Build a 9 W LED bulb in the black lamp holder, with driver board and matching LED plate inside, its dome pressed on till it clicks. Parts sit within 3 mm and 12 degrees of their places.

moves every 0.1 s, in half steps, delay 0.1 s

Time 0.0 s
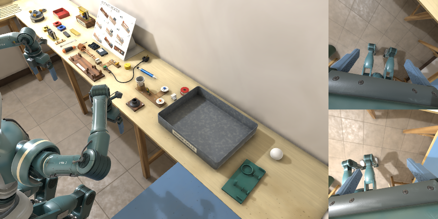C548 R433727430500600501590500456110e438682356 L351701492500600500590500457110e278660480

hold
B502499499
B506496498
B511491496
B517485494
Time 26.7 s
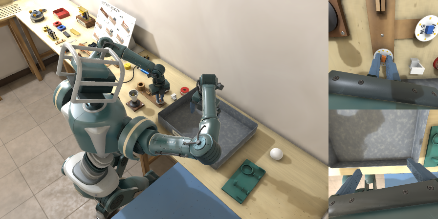C548 R539727442500600501579500438110e528682368 L487773516500600500590500544015e419692536

hold
L500500500500500500497
hold
hold
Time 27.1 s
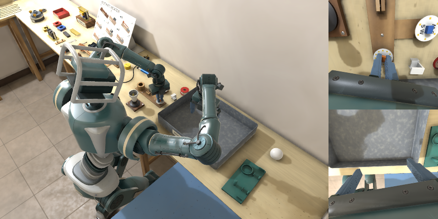C548 R539727442500600501579500438110e528682368 L487773516500600500590500544010e419692536

hold
L500500500500500500497
L500500500500500500507
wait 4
L500486500
L498470501
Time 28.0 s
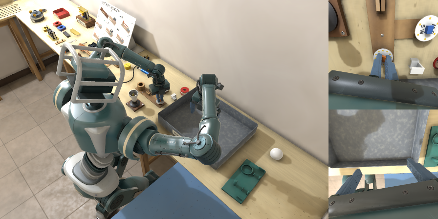C548 R539727442500600501579500438110e528682368 L487773516500600500590500544010e419692536

L492446501500496500500
L482430499500492500500
L464422498500488500500
L445426497500486500500e442450503
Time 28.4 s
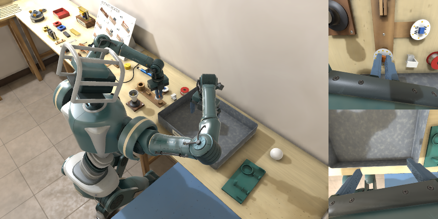C548 R539727442500600501579500438110e528682368 L485763516500600500589500546010e416687536

L427440496500486500500e428452504
L413454496500484500500
L405468497499484503500
L405478497499484503500
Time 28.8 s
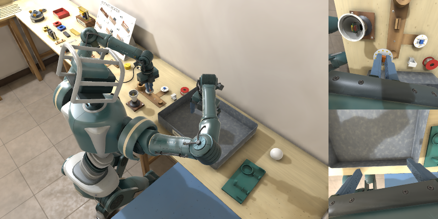C548 R539727441500600501579500438110e528682368 L470750515501600500583499556010e400677538

L416492497501484502500
L429504497500484500500
L454514498500488500500
L478520499e486500502
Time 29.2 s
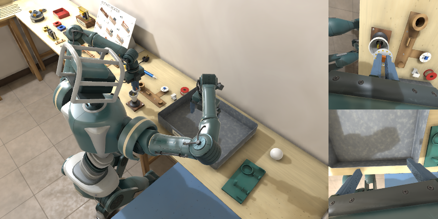C548 R539727442500600501579500438110e528682368 L453747514501600500576499565010e384675539

L493514499499498503500
hold
hold
hold
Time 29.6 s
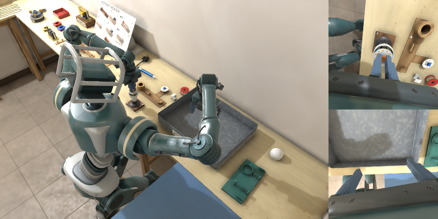C548 R539727442500600501579500438110e528682368 L449750514500600500574501567010e382675540

L501504502
L501508502
L501510502
L500512500501498502500
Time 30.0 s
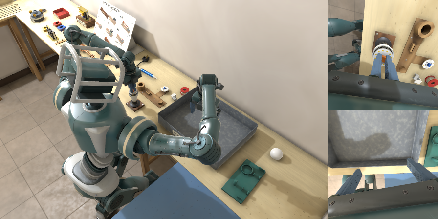C548 R539727442500600501579500438110e528682368 L450751514500600500574501567010e382676540

L500510500
L500510500
L500508500
L500508500
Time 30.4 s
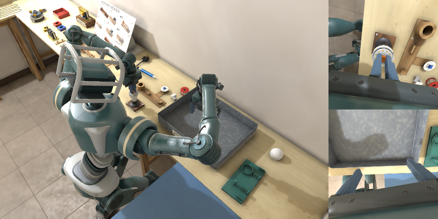C548 R539727442500600501579500438110e528682368 L450753514499600500574501568010e383676540

L500508500
L500508500
L500508500
L500508500
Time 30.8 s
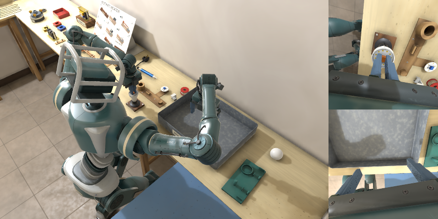C548 R539727442500600501579500438110e528682368 L450755514499600500574501568010e384677541

hold
hold
L498502501500500500510
L498500501500500500508
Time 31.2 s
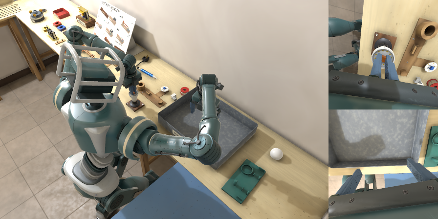C548 R539727441500600501579500438110e528682368 L450755514499600500574501568010e384677541

hold
hold
hold
hold
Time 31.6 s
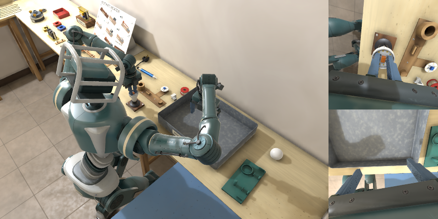C548 R539727442500600501579500438110e528682368 L449755514499600500574501568018e384677541

hold
L500482500
L500464500500500500540
L498440505500500500540
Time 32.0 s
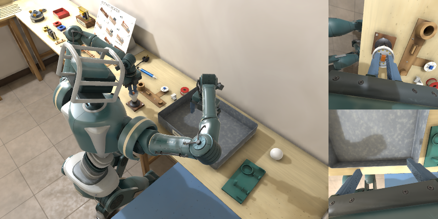C548 R539727442500600501579500438110e528682368 L449753514499600500574501568018e383677541

L493424514500500500540e470478485
L482418534500500500540e455482486
L471420554500500500540e445494493
L459428576500500500540e436508499
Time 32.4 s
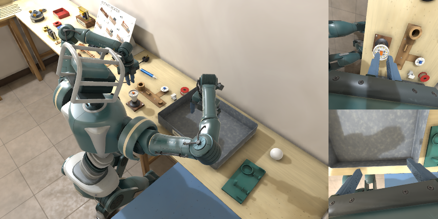C548 R539727441500600501579500438110e528682368 L447737519499600500573500568021e377673538

L450438593500500500540e435516500
L443450602501500502540e440522502
L441458607501500502540e449524502
L440464610501500502540e457524501
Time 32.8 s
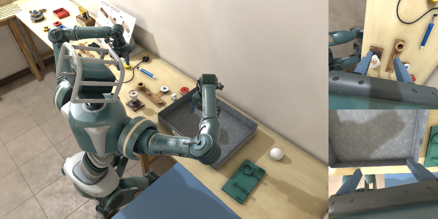C548 R539727442500600501579500438110e528682368 L436724539499600500574501568057e363676538

L440466610501500502540e468520501
L446470599501500502539e478514500
L455474584e487508501
L467482562
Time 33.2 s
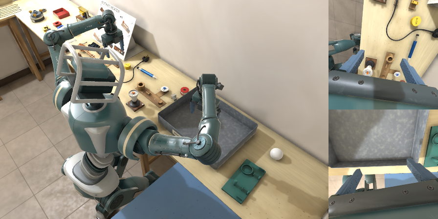C548 R539727442500600501579500438110e528682368 L423716562499600499574501568097e355681538

L480490539
L491496519
hold
hold
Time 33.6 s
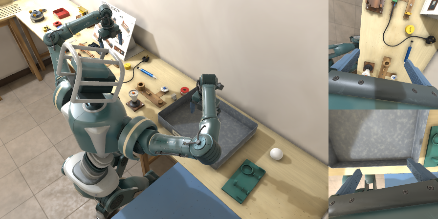C548 R539727442500600501579500438110e528682368 L420715567499600499574501568109e355682539

hold
R502500499
R506498499502502499500
R516496497504506498500
R529494492508510499500e497510488
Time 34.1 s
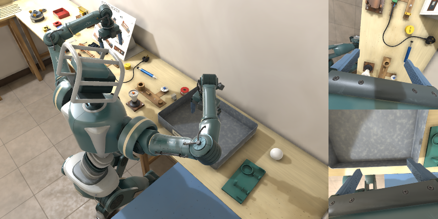C548 R540727441501600502578500438110e528682368 L420715567499600500574501568109e355681539

R541494489510514498500e497516482
R553492486512518497500e498522479
R563494480514520496500e499528477
R572496474516522496500e497532473
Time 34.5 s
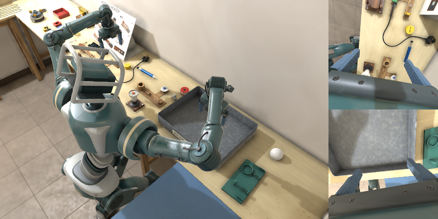C548 R549725439503600509571505430110e528685364 L420715567499600500574501568109e355682539

R578500469516526497500e500538474
R585506464517528499500e503546477
R589514460517530499500e504550479
R590522457516530497500
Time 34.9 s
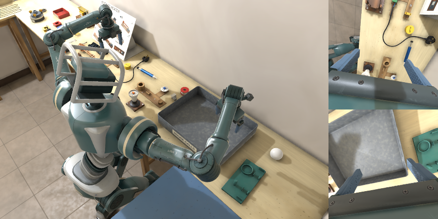C548 R566726432506598521556514419110e528694359 L420715567499600500574501568109e355681539

R590532457513528499500e509554490
R589542460512528502500e512556497
R585550464510526502500e515556505
R581556470507524501500e521556513
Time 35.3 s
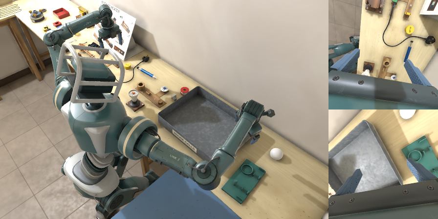C548 R585733423511595529538523410110e530705356 L420715567499600500574501568109e355681539

R575560477503522501500e525548522
R570562486499520503500e524544531
R564560492496516502500e526540535
R559554501494514501500e526530541 Le500496500
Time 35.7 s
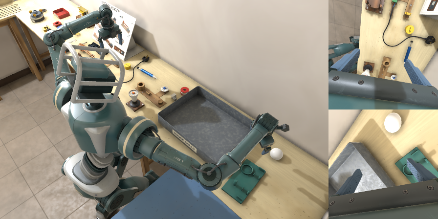C548 R601746419513595529524526406110e534716361 L420715567499600500574501568109e355681539

R556546504490512498500e527520543
R554534510490510496500e526512546
R548526510487508495500e524504546
R544516507486506493500e521498543
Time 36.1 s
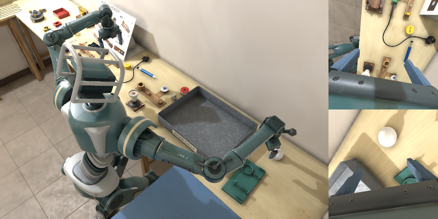C548 R612755420516596522516520403110e540721370 L420715567499600500574501568109e355681539

R540506507486506493500e518494542
R537498506486504493500e515490539
R533492506487504490500e515488535
R529488503488504492500e510488528
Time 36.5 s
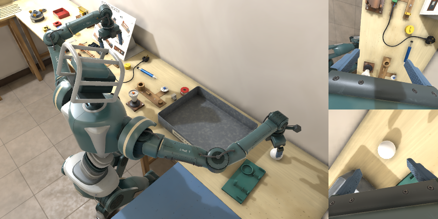C548 R621755422522597511513508401110e544719382 L420715567499600500574501568109e355681539

R524486501491504493500e508488525
R519484498491504493500e506486519 Le502498499
R514488498493502494500
R509492501
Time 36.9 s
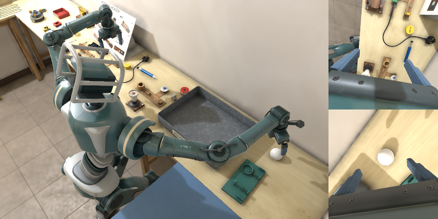C548 R625753421526596504511501401110e546717386 L420715567499600500574501568109e355681539

R504496500499500498500
hold
hold
R500502500500500500462
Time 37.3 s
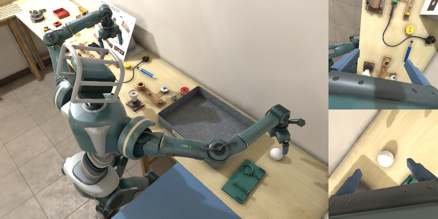C548 R626752421527596503511500401110e546716387 L420715567499600500574501568109e355681538

R501514497
R505526496
R508542494
R509550496
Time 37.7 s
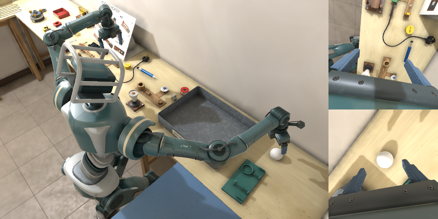C548 R627756421527596503511500401084e546717386 L420715567499600500574501568109e355681538

R507546497498500501500
R506532498
R504514498
hold
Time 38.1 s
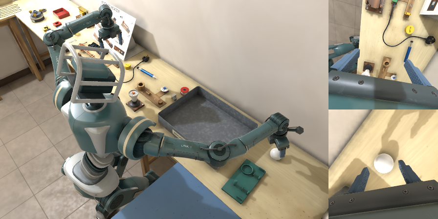C548 R629764420527596502511499401072e546720387 L420715567499600500574501568109e355681538

hold
R500500500
R500502500500500500497
R500512500
R502524499
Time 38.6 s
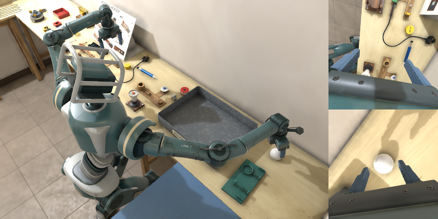C548 R629764420527596502511500401069e546720387 L420715567499600500574501568109e355681538

R504538500
R506544499
R505538502
R503528501
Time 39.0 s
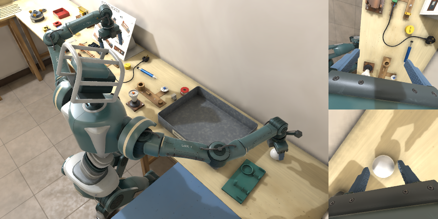C548 R630771420527596502510499401069e546722388 L420715567499600500574501568109e355681538

R500514500
hold
R500500500
R502500499500500500497
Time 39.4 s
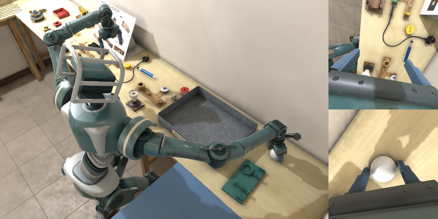C548 R630775420527596502511500401069e546724389 L420715567499600500574501568109e355681538

R502500499500500500496
R500500500500500500497
hold
R500500500500500500497
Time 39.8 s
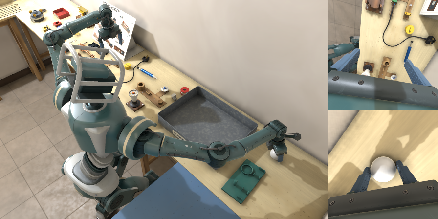C548 R630775420527596502510500401063e546724389 L420715567499600500574501568109e355681538

hold
R500500500500500500497
hold
R500500500500500500497
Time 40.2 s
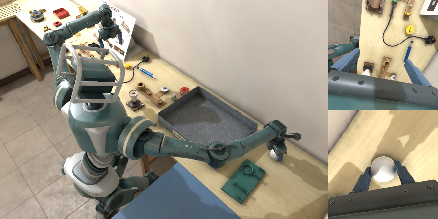C548 R630775420527596502510500401057e546724389 L420715567499600500574501568109e355681538

hold
hold
hold
R500482500
R499462503500500500497
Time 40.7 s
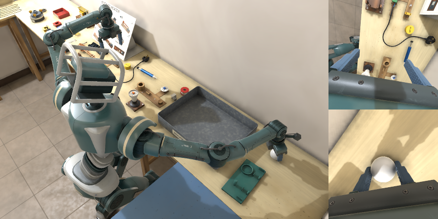C548 R630775420527596502510499401055e546724389 L420715567499600500574501568109e355681538

R488436507500500500496 L500500500
R474422515500500500508
R447418529500498500500
R420428543500496500500
